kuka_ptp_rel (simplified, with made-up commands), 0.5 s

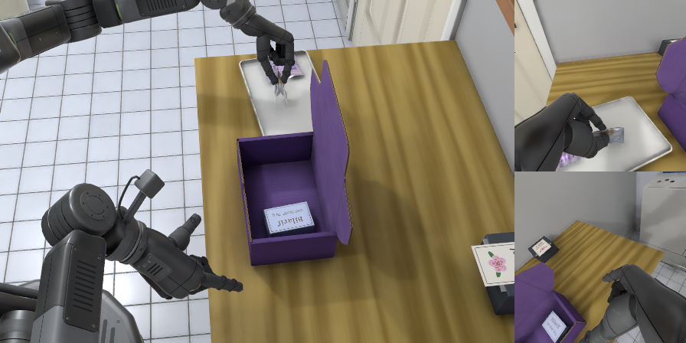R joints 113 41 -94 135 -123 91 -6, 473 -87 198, 50 57 -65, 51 -80 -31, 72, tips 15 -12 123, 16 105 124, 6 43 75, -10 40 66, -21 39 60. L joints 43 58 -19 81 81 -60 21, 594 404 68, 10 -55 -83, -98 -18 0, 0, tips 15 -37 124, 16 -56 126, 7 -43 71, -10 -41 63, -22 -39 57. Torso joints 187. Base. Camera 521 -550 1013, 2 60 -80, 100 -3 0

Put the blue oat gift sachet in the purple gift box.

R: PTP_REL {A1 0.00, A2 0.06, A3 0.00, A4 0.06, A5 -0.01, A6 -0.01, A7 0.01}
R: GRIP(71.5)
L: PTP_REL {A1 0.56, A2 2.36, A3 -1.15, A4 13.71, A5 -6.25, A6 -2.69, A7 14.48}
L: SET_middle({middle_x 0.0, middle_y 0.1, middle_z 1.6})
L: SET_ring({ring_x 0.0, ring_y 0.1, ring_z 1.0})
L: SET_little({little_x 0.7, little_y 0.3, little_z 1.2})
